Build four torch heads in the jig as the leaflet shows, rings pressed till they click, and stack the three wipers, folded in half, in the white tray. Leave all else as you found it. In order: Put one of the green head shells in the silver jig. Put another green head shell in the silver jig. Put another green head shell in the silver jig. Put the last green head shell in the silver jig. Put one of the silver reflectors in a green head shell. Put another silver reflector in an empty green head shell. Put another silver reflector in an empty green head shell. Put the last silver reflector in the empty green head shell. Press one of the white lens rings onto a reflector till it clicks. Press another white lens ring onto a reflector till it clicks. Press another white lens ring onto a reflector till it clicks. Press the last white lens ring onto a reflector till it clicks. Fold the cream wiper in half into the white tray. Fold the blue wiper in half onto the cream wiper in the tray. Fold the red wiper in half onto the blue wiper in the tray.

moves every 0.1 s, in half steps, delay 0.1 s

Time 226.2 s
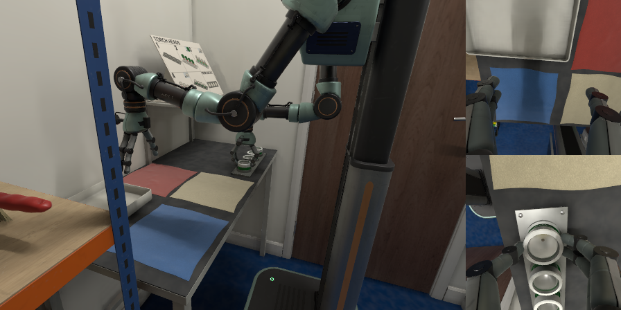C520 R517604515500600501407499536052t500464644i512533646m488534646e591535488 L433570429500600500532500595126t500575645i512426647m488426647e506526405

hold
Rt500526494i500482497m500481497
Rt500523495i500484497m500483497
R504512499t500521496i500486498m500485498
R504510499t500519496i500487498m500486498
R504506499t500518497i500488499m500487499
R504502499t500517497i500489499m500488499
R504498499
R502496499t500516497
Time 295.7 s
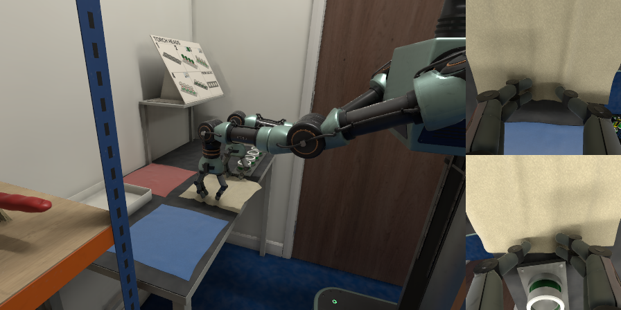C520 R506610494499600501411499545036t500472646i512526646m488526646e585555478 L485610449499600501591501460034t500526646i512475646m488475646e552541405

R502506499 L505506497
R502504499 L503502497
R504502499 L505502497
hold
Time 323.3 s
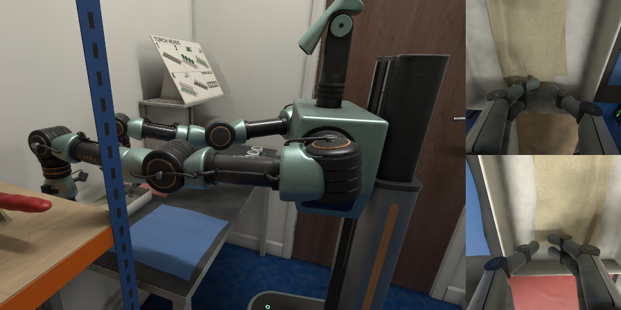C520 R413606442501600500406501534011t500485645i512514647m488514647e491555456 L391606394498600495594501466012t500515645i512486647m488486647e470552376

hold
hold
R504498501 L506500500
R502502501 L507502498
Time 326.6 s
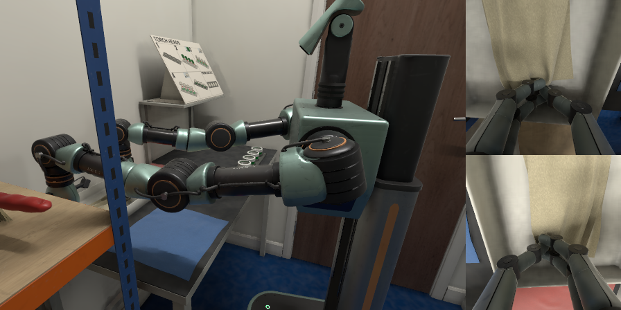C520 R412611443498600500406498534000t500502643i512500646m488496643e492557456 L392611393494600498594505466000t500502644i512495647m488501646e472563375

Lm500521487
Rt500522484m500485491 Lt500476484
Lm500518489
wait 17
L504502499
R504496501 L504500499
R504492501 L504498499
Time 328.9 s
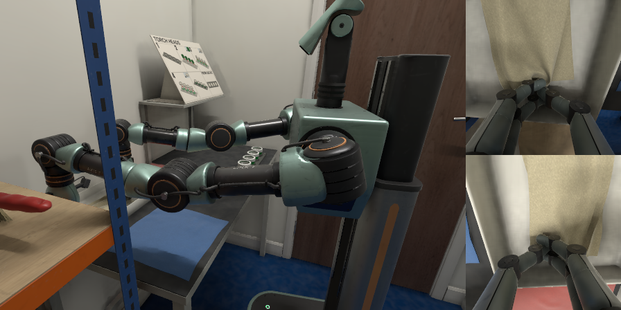C520 R412611443498600500406498534000t500503643i512498645m488495643e492557456 L392610393494600498594505466000t500499643i512496647m488504644e472562375

R504490501 L504494499
R504488499 L504490499
R506486500 L504486501
R506488500 L504484501
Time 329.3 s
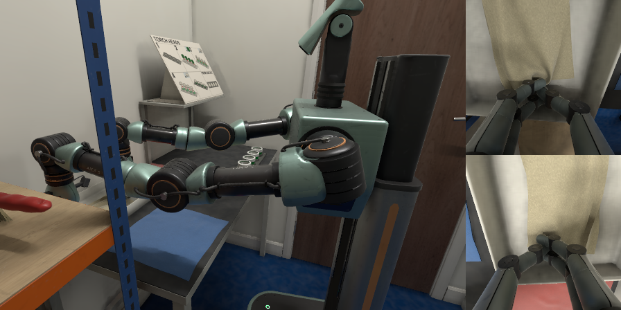C520 R411609443498600500406498534000t500503643i512498645m488495643e491556456 L392609393495600498594504466000t500499643i512496647m488504644e472562375

R506490502t500492503i500506502m500509504 L504486499
R506492502
R506494502m500508503 L502494499
Ri500504501
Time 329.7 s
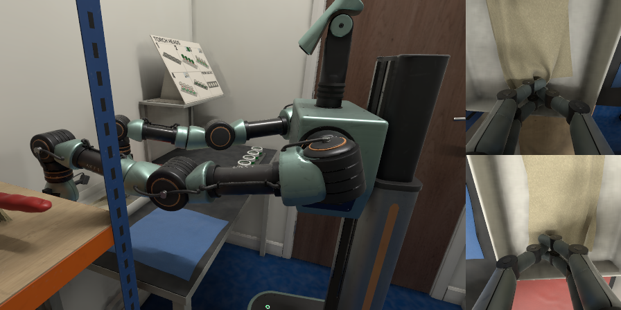C520 R412607443498600500406498534000t500500644i512501646m488498644e491556456 L392608393495600498594504466000t500499643i512496647m488504644e472562375

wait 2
Rt500496501i500502500m500505502
Rt500497501i500501500m500504502
Rt500499500i500499499m500502501 L506498502
Rt500506497i500494497m500497499
hold
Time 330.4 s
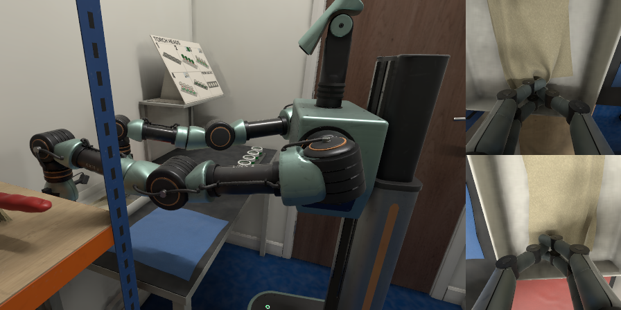C520 R412607443498600500406498534000t500500643i512501645m488498644e492556456 L392607393495600498594504466000t500499643i512496647m488504644e472561375

Ri500495498m500498499
Rt500502499i500498499m500501500
Rt500501499i500499499
Ri500498499
Rt500504498i500496498m500498500
Rt500508495i500492496m500495498
Rt500508496i500493497m500496498
Rt500504498i500496498m500499499
Rm500499500
Rt500503498i500497498m500500501
Rt500504498m500499500
Rt500502499i500498499m500501500
Rm500501500
Rt500503499i500497499m500499500
Rt500505497i500495498m500498499
Rt500503498i500497498m500499500
Rt500498501i500501500m500503502 L506496500
Rt500501500i500499500m500501501
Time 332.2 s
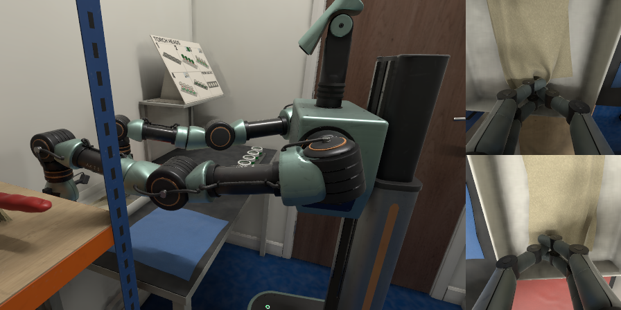C520 R412607443498600500406498534000t500501643i512500645m488497644e492556456 L392607393495600498594504466000t500499643i512496647m488504644e472561375

Rt500504498i500496498m500499499 L509494498
Rt500499500i500499500m500502501 L511492499499500498500
Rt500495502i500503501m500506502 L513490497
Rt500499500i500500499m500502501 L515486498499500498500
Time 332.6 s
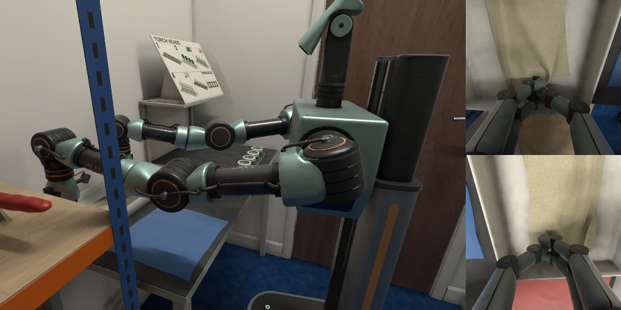C520 R412607443498600500406498534000t500501643i512500645m488498644e492556456 L393606393496600497594503466000t500499643i512496647m488504644e472562375

Rt500502499i500498499m500501500 L517486498499500498500
Rt500505497i500495497m500498499 L517486498497500497500
Rt500508496i500493497m500495498 L518488496496500501500
Rt500507497m500496499 L519488499495502505500
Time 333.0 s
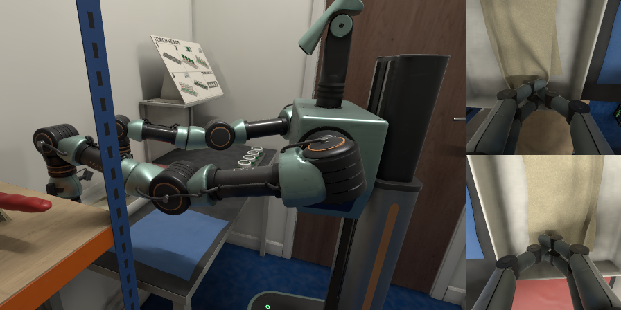C520 R412607443498600500406498534000t500501642i512500645m488498643e491556456 L396604393497600496594501466000t500499643i512496647m488504644e473564375

Rt500507496 L521492499493502511500
Rt500499500i500499500m500502501 L521494497490502516500
Rt500494503i500504502m500506503 L522496496489502518500
Rt500496502i500503501m500505502 L523496498489502518500
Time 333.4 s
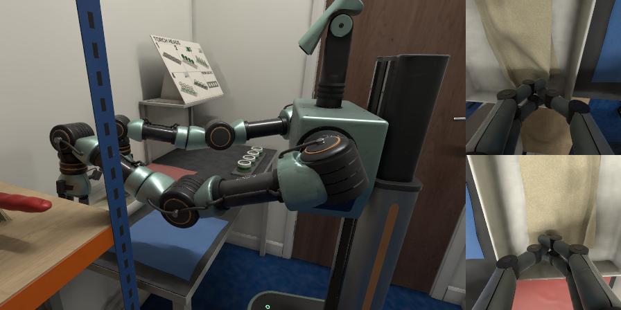C520 R412607443498600500406498534000t500501643i512500645m488497644e491556456 L400603392488599490593508464000t500499643i512496647m488504644e477574378

Rt500499501i500501500m500503502 L521496499489502518500
Rt500495502i500503501m500506502 L517496498490502516500
Rt500495502 L513496497491502512500
Ri500503501 L511498499494502509500
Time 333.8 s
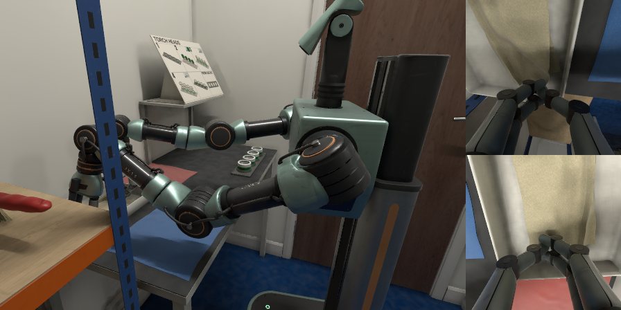C520 R412607443498600500406498534000t500500643i512501646m488498644e491556456 L403602391475595483591517462000t500499643i512496647m488504644e484584382

Rt500499500i500500499m500503501
Rt500501500i500498499m500501501 L504498501499500502500
Rt500503498i500496498m500499500
Rt500506497i500494497m500497499
